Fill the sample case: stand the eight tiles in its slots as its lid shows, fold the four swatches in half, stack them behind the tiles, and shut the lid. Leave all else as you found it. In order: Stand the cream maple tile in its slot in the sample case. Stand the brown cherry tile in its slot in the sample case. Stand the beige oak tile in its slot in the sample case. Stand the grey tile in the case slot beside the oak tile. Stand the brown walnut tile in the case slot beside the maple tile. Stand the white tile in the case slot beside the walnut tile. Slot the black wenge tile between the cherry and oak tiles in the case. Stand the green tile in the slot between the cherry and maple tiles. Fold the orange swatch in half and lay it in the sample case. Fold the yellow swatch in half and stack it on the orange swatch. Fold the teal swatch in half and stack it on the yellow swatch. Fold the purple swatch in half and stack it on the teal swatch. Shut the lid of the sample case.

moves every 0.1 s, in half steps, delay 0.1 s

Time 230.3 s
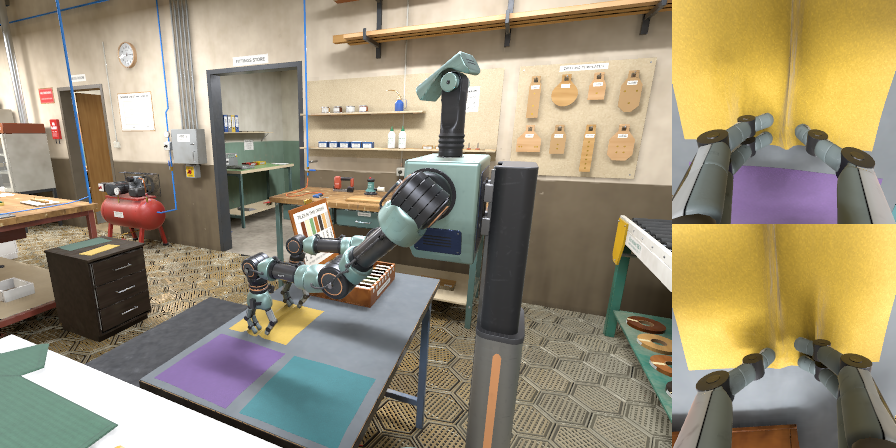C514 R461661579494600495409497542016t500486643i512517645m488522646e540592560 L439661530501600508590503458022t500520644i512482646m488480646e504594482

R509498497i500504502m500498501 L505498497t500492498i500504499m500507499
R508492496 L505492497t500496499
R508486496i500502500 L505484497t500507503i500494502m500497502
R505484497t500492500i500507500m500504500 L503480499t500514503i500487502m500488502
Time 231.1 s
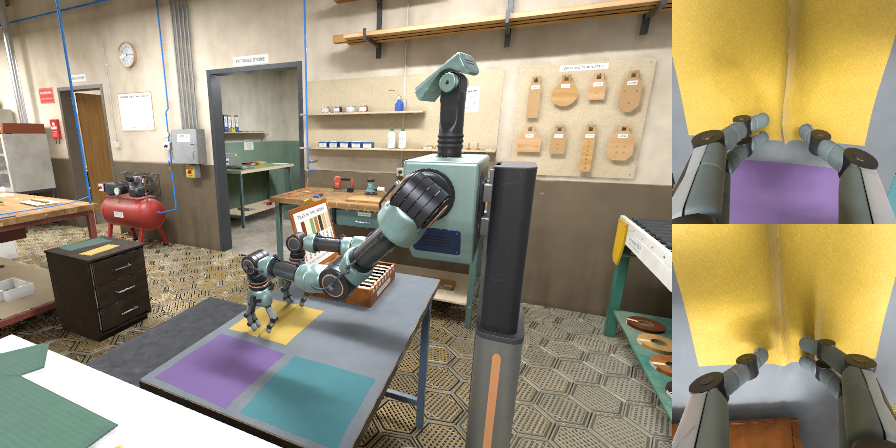C514 R461658578495600494409498542035t500473646i512526647m488525647e541593559 L439658530501600508590502457034t500526646i512475647m488475647e505595482

hold
hold
hold
R498498499t500503499i500498499m500497499 L497496501t500497500i500502500m500501500
R495498503t500507498i500494499m500494499 L492498504t500493498i500505499m500505499
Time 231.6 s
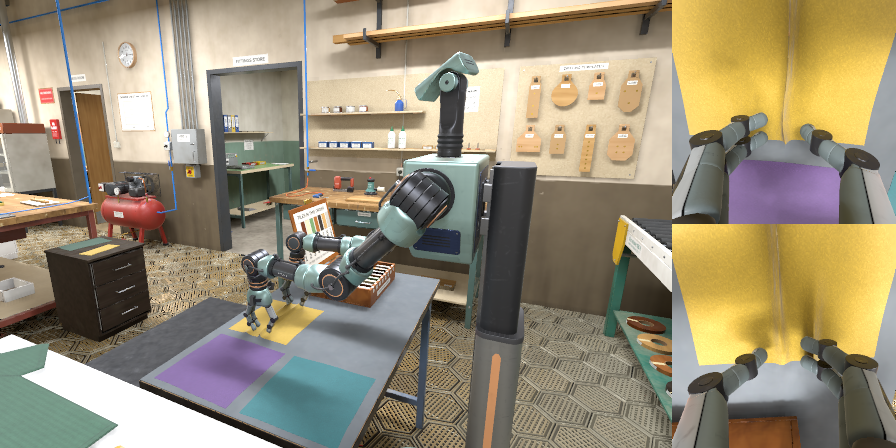C514 R461658579495600494409498542035t500473646i512526647m488526647e541593559 L439658530501600508590502457035t500526646i512474647m488474646e505595482

R492498504t500503499i500498499m500497499 L490498505t500497499i500502500m500502500
R492500504t500507499i500495499m500495499 L491500503t500501500
R497504501t500497501i500501500m500502500 L496504501
R503508499t500497501i500502501m500502501 L500508500
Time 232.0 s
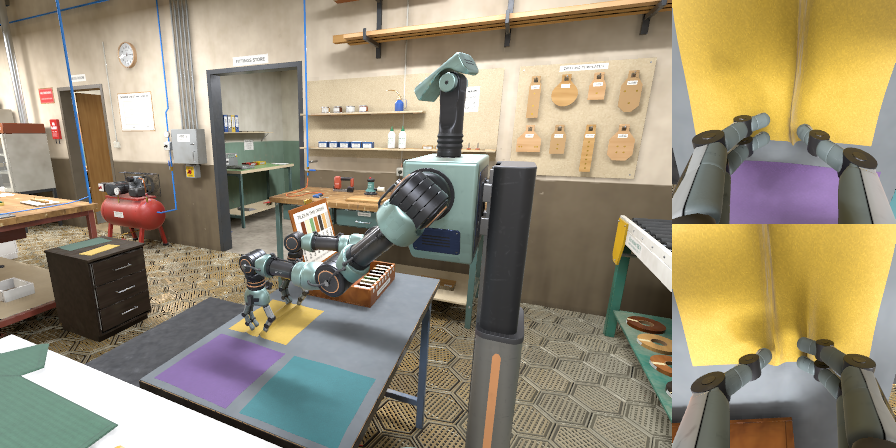C514 R460659579495600494409498542025t500479644i512521646m488521646e539591561 L437659531501600508590502457030t500524645i512477646m488477646e502592483

R503510499m500503501 L503510499500500500500
R503510499 L503510499
R502508501 L503508499
R503508499 L502508501
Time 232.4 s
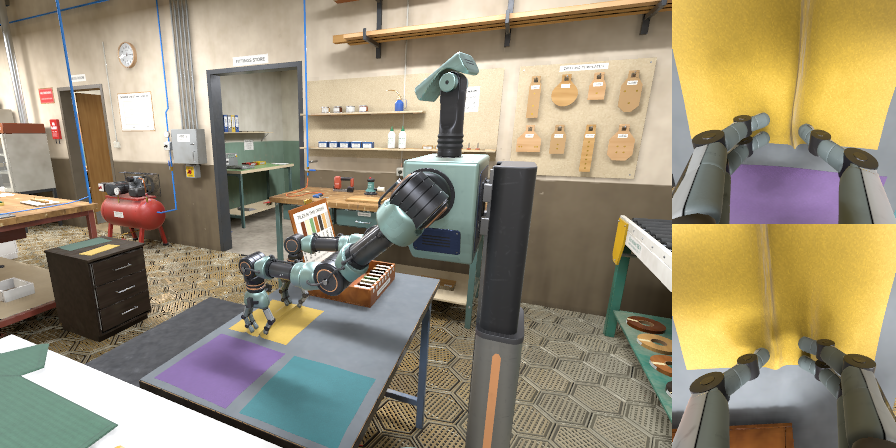C514 R460661579495600494409498542031t500475645i512524647m488523646e539590561 L437661531502600508590502457031t500525645i512476647m488477646e502592483

R503508499 L503508499
R503510499 L503510499m500499500
hold
Lm500499501
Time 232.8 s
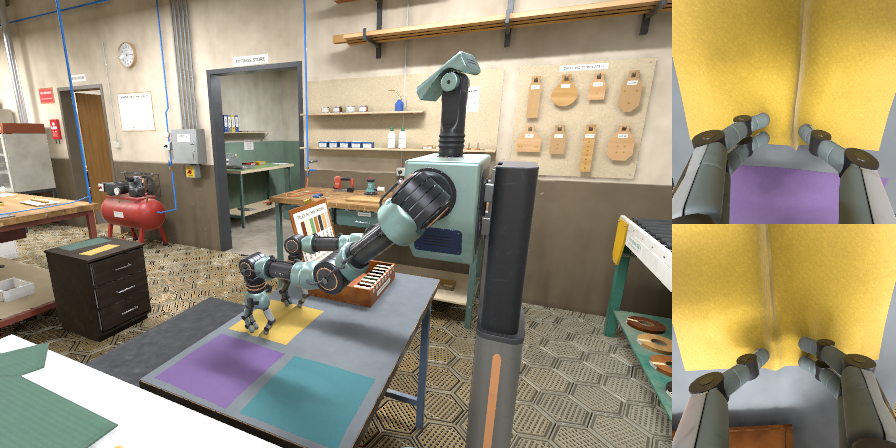C514 R460661579495600494409497542031t500475645i512524647m488523646e538590562 L437661531501600508590502457031t500525645i512476647m488476646e501591483

Rt500500501m500501501
Lt500501501
Rm500502501
hold
Rt500504500i500496500m500497500 Lt500497501i500504500m500503501
Rt500511500i500489500m500489500 Lt500489500i500511500m500511500
Rt500509497i500494498m500493498 Lt500492498i500506499m500506499
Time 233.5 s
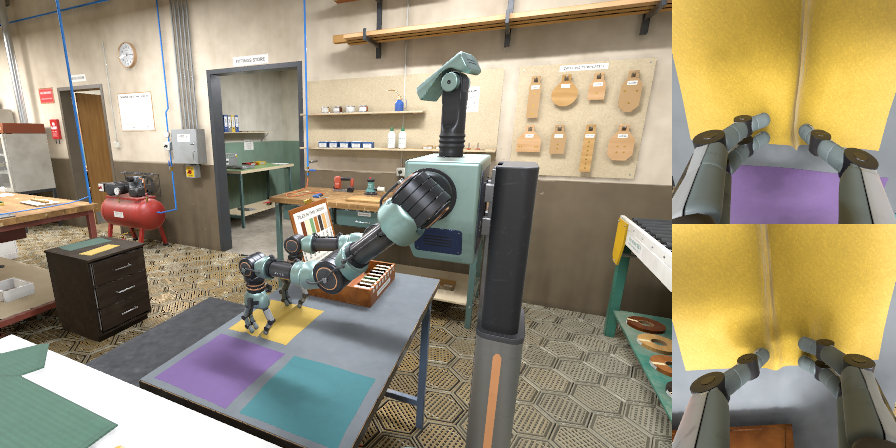C514 R460661579495600494409498542028t500476646i512520647m488522647e538589562 L436661531501600508591502458029t500525646i512480647m488477647e501591483

Rt500519493i500488495m500485495 Lt500481493i500512496m500515495
Rt500527488i500484493m500481492 Lt500477489i500517493m500522492
Rt500522491m500484495
Rt500511496 L509506497t500489495
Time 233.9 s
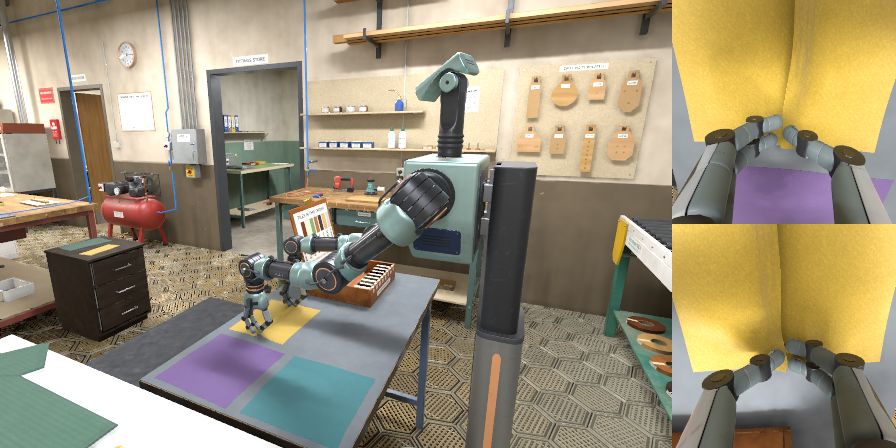C514 R459662580495600494409498542000t500495639i512508642m488508642e538590562 L435662531501600508590503457000t500503639i512495642m488489643e501591483

Rt500509497i500491498m500491498 Lt500492497i500507498m500513496
Rm500491497
Rt500508497i500492498m500490497 Lt500493498i500507498m500509498
Rt500506498i500495499m500491497 Lt500496499i500506498m500506499
